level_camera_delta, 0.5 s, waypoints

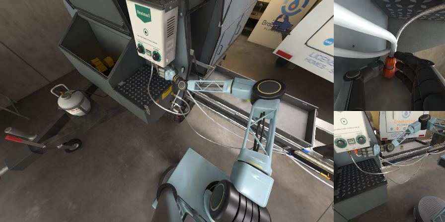R -45 595 796, -63 -5 77, -77 5 -63, 30, tips 0 -27 175, 30 20 177, 0 26 178, -30 28 177. Base. Camera 1853, 0 86 51, 100 0 0

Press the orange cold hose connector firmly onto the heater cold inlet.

R501500496501500500519t500490501i500515501m500509500r500507500 B500500500
